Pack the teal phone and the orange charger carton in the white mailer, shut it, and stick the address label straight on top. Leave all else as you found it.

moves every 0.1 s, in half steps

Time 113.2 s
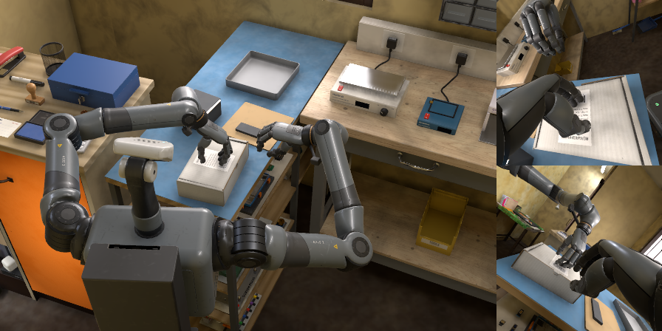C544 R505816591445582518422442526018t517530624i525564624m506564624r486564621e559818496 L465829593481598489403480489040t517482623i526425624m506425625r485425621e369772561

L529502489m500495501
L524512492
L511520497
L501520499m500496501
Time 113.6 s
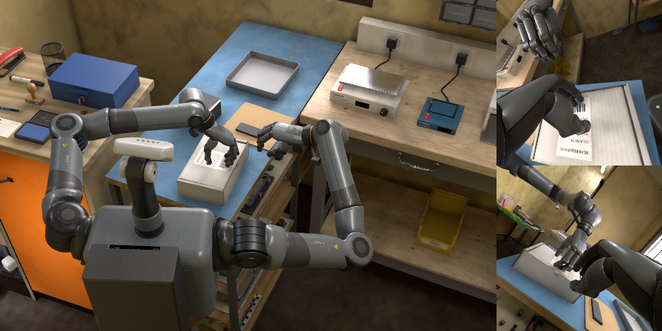C544 R505816591445582518422442526018t517530624i525564624m506564624r486564621e559818496 L470830591481598490403480489039t517482623i526425624m506426624r485425621e373772561

L499516501
L506512514
L508508529i500499501m500493503
L494506538m500492503e514502502
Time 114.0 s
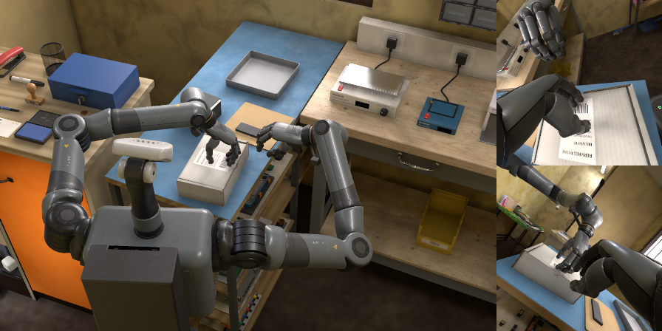C544 R505816590446582519422442526018t517530624i525564624m506564624r486564621e559818496 L471830593481598490403480489039t517482623i526426624m506427623r485426621e376773562

L472508539m500492503e497498500
L450508533499500501500m500492503
L436508528
L432510524m500497502
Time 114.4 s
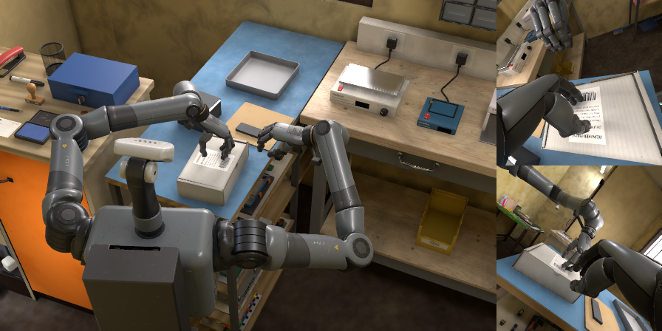C544 R506816590445582519423442526018t517530624i525564624m506564624r486564621e559818496 L466829600482598490402480489043t517482623i526425625m506420625r485425621e372773561

L430512522m500500501
L433514514m500503501
L438514500m500504501
L452514475m500505500
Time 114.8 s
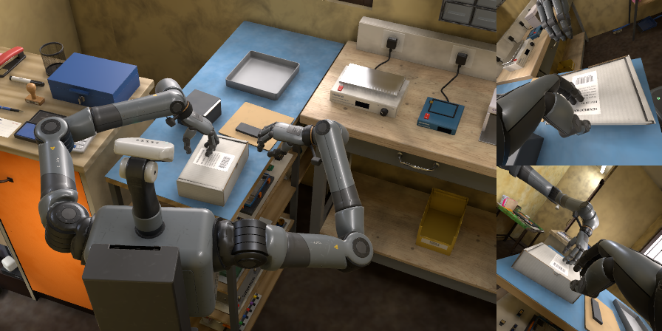C544 R506816591445582518423442526018t517530624i525564624m506564624r486564621e559818496 L452829602482598490402481489043t517482623i526425625m506419626r485425621e362774559

R499500501 L467514453m500506500e461486483
L491514448m500505500
L515512454
L538512465
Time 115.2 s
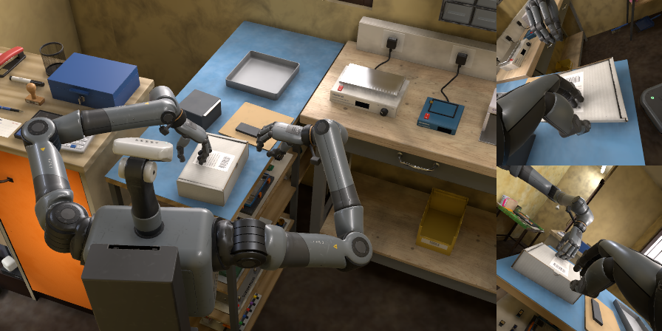C544 R505816591445582518422442526018t517530624i525564624m506564624r486564621e559818496 L450829593481598490403480489038t517482623i526426625m506429624r485425621e356771556

L553512473m500497501
L561510478i500498500m500494502
R503502500 L563510479m500493502
L556510481i500497500m500492502
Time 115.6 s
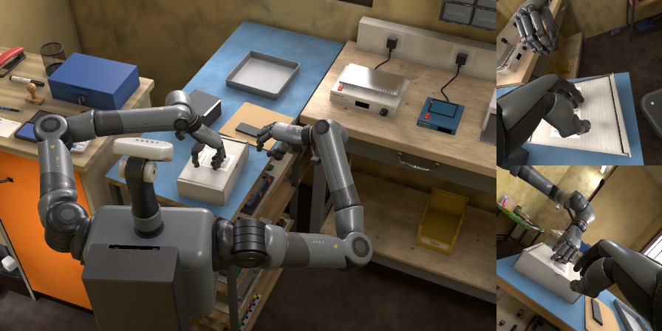C544 R505816591445582518422442526018t517530624i525564624m506564624r486564621e559818496 L462830588481598489403480489037t517482623i526426625m506430624r485426621e365771559

R501500501 L546510483m500491502r500498500e540496510
L526510489i500497500m500490502
R499500501 Lm500490502
Lm500489502
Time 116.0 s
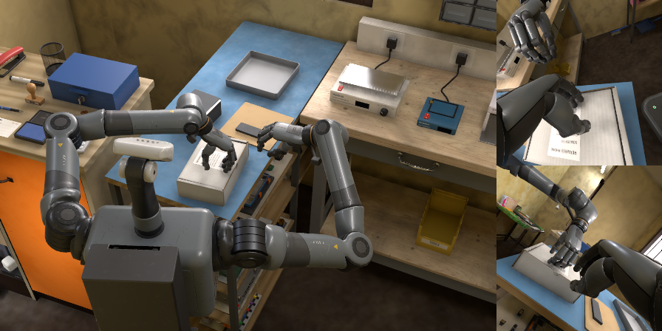C544 R505816591445582518422442526018t517530624i525564624m506564624r486564621e559818496 L468830586481598490403480489038t517482623i526425624m506428624r485425621e370770561

Lm500489503r500499501
Lm500489503
Lm500489503
R503502503 Li500501500m500489503
R504502501 Lm500488503
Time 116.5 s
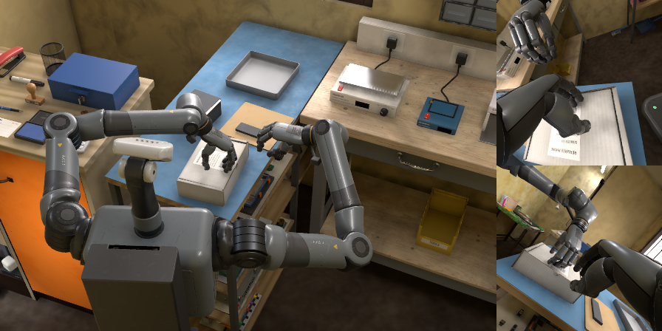C544 R505816591445582518422442526018t517530624i525564624m506564624r486564621e559818496 L468830586481598490403480489040t517482623i526424625m506427624r485425621e370770561

hold
R501502501 Lm500487503
Lr500499500
hold
Rt500495500i501506500m500506500r499506500 L500498500t500506500i501495500m500480502r499493500
Rt500489500i501511500m500511500r499510500 L497480500t500511500i501489500m500472501r499486499
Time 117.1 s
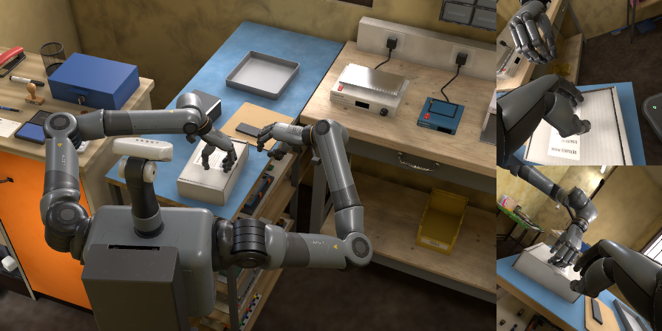C544 R505816591445582518422442526020t517529624i525565624m506565625r486565621e559818496 L468829586481598490403480489043t517483623i526424625m506422625r485423621e370770560

Rt500484500i501516500m500516500r499514500 L487460502t500514500i501486500m500470499r499486500
Rt500482500i502517500m500517500r499516500 L470442503m500491498r499492500
Rt500483500i502516500m500516500r498517500 L448440498m500507499
L423454497i500499500m500513500e437480474
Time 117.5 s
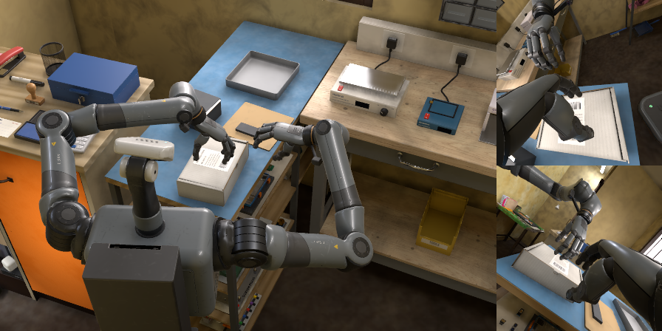C544 R506816591445582518423442526059t517509624i527585625m506585625r484584621e559818496 L462819586480597489403479489074t517496623i527410625m506400624r484410621e364767558

L408466496e425482466
L402468497m500504500
L405468497m500502500
L408472496
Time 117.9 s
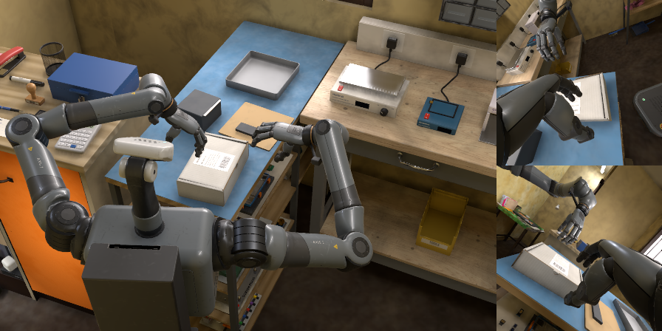C544 R506816591445582518423442526070t517503624i527590625m506590625r484590621e559818496 L444813585481598489403480489070t517497623i527410625m506409624r484410621e348764550

L422476496
L442482498
L463490499
L484494499
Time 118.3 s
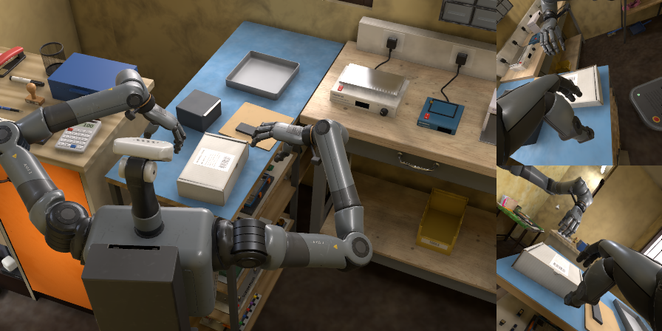C544 R505816591445582518422442526070t517503624i527590625m506590625r484590621e559818496 L428808585480597489403479489070t517497623i527410625m506410624r484410621e339764544

L497498500e498492496
hold
hold
hold
hold
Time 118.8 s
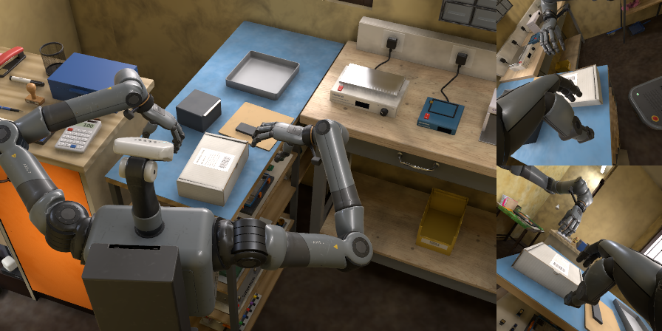C544 R506816591445582518422442526070t517503624i527590625m506590625r484590621e559818496 L428808585480597489403479489070t517497623i527410625m506410624r484410621e339763543

hold
L500500500
R499498499
hold
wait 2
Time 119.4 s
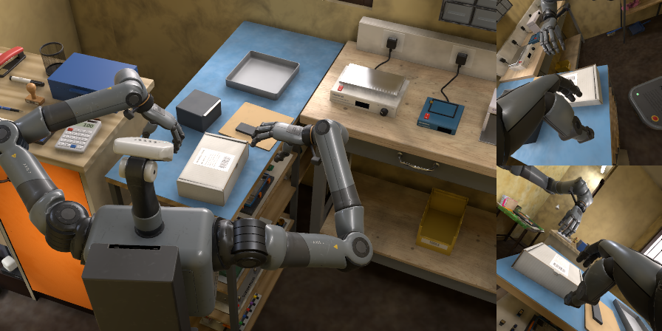C544 R505816591445582518422442526070t517503624i527590625m506590625r484590621e559818496 L428808585480597489403479489070t517497623i527410625m506410624r484410621e339763543

hold
hold
hold
hold
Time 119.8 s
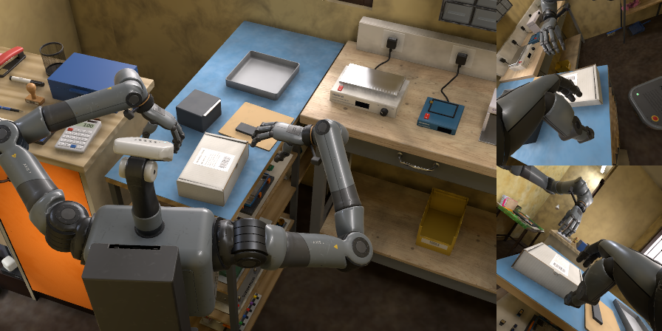C544 R505816591445582518422442526070t517503624i527590625m506590625r484590621e559818496 L428808585480597489403479489070t517497623i527410625m506410624r484410621e339763543

hold
hold
hold
hold
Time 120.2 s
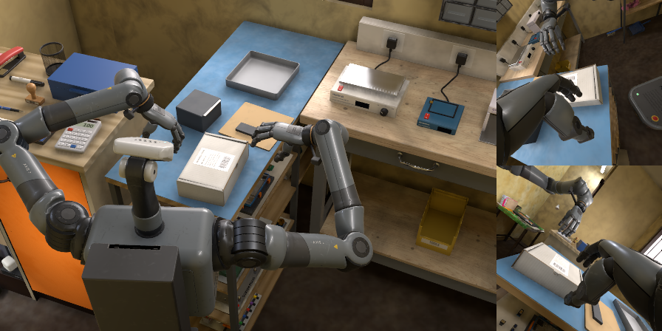C544 R505816591445582518422442526070t517503624i527590625m506590625r484590621e559818496 L428808585480597489403479489070t517497623i527410625m506410624r484410621e339763543

done
